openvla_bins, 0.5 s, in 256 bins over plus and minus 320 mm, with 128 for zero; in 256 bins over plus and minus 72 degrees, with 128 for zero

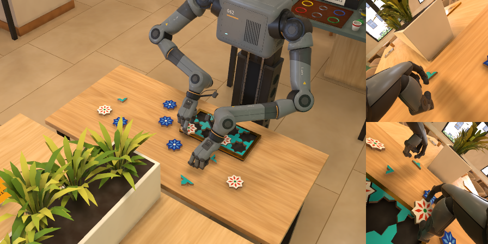R 23 23 1922, -4 74 68, -52 56 -64, 32, tips 17 13 112, 27 79 114, 6 44 65, -14 43 58. L 70 175 1750, -4 73 68, 73 -44 52, 8, tips 17 -29 108, 25 -62 109, 6 -44 75, -13 -40 67. Base. Camera 1364, 3 -74 -67

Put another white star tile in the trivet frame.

161 132 130 128 114 115 45 128 128 128 128 128 128 128 128 128 128 128 128 114 150 119 128 111 111 17 128 127 128 128 128 128 128 128 127 128 128 127 128 128 128
